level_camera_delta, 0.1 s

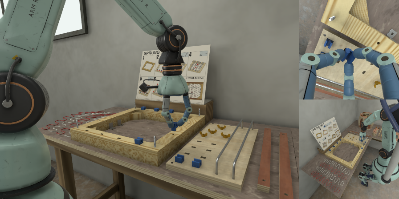R 69 181 571, 1 100 0, 57 0 82, 19, tips 0 -17 145, 15 8 146, -16 9 146. Base. Camera 283, -1 18 98, 100 4 0

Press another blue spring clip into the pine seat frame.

R452498516500500501485t500512494i482491490m518491490 B500500500
